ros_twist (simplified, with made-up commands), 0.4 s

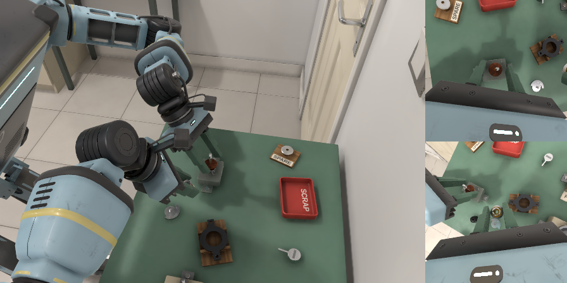R 504 -54 109, 47 32 -82, 56 -83 0, 28. L 532 59 55, 52 -22 -82, -39 -92 -1, 44. Base. Camera 609 -444 662, -10 68 -73, 99 13 -1

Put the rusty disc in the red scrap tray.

right_twist: {linear: {x: 0.000, y: 0.000, z: 0.000}, angular: {x: 0.00, y: 0.00, z: 0.00}}
right_gripper: {position: 0.000}
left_twist: {linear: {x: -0.001, y: 0.001, z: -0.006}, angular: {x: -0.01, y: 0.00, z: 0.00}}
left_gripper: {position: 0.044}
cmd_vel: {linear: {x: 0.000, y: 0.000}, angular: {z: 0.000}}
